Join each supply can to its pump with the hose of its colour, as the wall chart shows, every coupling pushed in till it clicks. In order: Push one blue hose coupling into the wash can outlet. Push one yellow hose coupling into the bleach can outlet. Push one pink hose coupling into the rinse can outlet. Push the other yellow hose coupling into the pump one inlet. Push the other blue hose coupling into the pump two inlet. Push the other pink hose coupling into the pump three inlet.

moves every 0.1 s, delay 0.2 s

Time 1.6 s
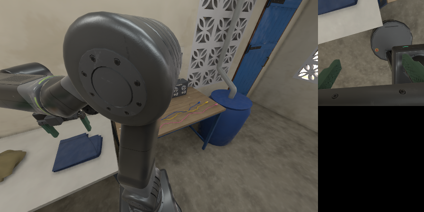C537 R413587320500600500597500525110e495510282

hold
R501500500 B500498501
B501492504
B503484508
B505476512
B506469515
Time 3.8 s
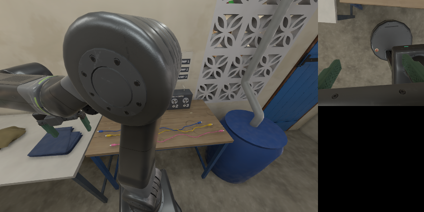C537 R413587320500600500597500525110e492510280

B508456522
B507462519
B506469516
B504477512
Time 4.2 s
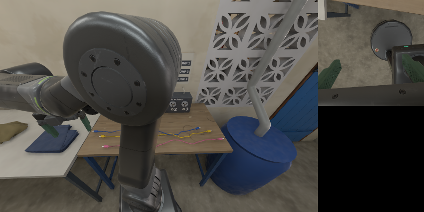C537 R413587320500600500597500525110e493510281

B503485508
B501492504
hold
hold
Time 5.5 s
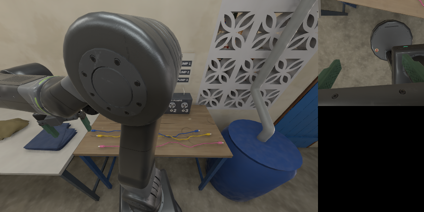C537 R414588320500600500597500525110e495509282

R501527500e499521500
R501524500e500520500
R500520500e500520500
R500519500e500520500
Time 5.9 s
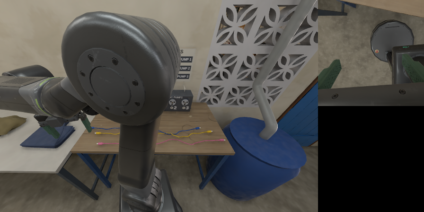C537 R414589320500600500597500525110e495508282

R501520500e500520500
R501519501e500520500
R501520501e500520500
R500519500e500520500
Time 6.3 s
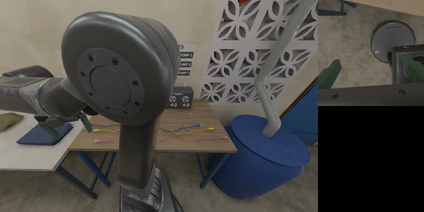C537 R414589320500600500597500525110e495508282

R500519500e500520500
R500520500e500520500
R501520500e500520500
R501519500e500520500
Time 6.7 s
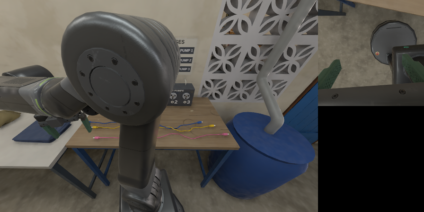C537 R413589320500600500597500525110e495508282

R501519501e500520500
R500519501e500520500
R500519500e500520500
R500520500e500520500
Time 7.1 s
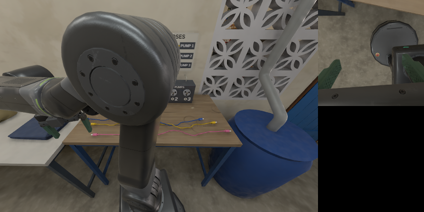C537 R414589320500600500597500525110e495508282

R501518500e501520500
R501513500e502520499
R501507500e501513500
hold
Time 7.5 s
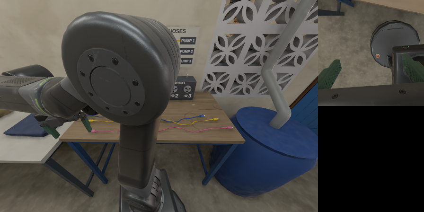C537 R414589320500600500597500525110e495508282

hold
hold
hold
R497502506502496501460
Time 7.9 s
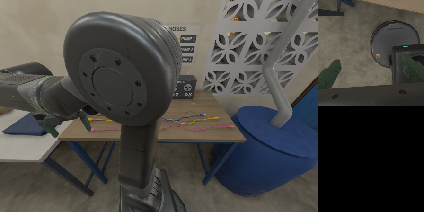C537 R414587320500600500597500525110e496510282

R493504514504492502460
R487508525505488502460
R481511534507484503460
R478514540507483503460
R476514543507483504468
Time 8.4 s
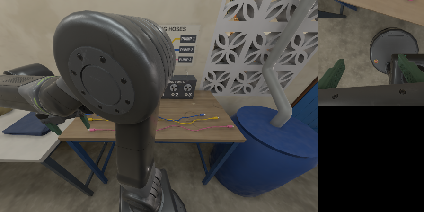C537 R410589326498600505593500536085e491509283

R475515545508483505500
R476515545508483506500
R476515544507483506500
R475515544506483506500
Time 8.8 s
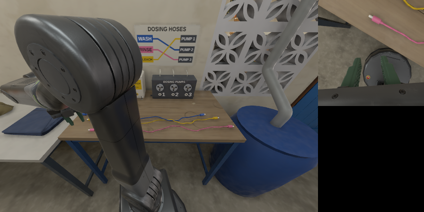C537 R400596345490599513581500559034e479510287

R475515544506483506500
R475516543506483507500
R475517543506483508500
R475517543505483508500
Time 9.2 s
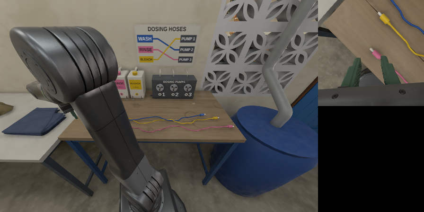C537 R389603364478596518563500578034e466512296

R475517542504483508500
R474519541504483508500
R474520539503483508500
R475521536503483509500
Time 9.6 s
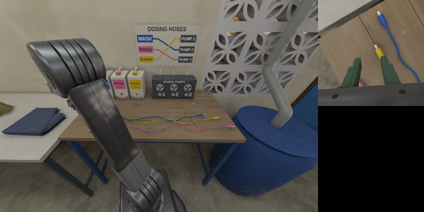C537 R378611382463591516540501591034e455518309

R479520528502483509500
R483517519501484508500
R489512511501488507500
R494507505501492505500
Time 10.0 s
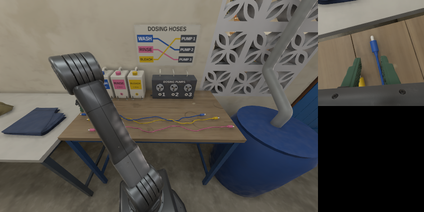C537 R367621398449586507515500599034e445527325

R498503500
R500500499500499501500
hold
hold
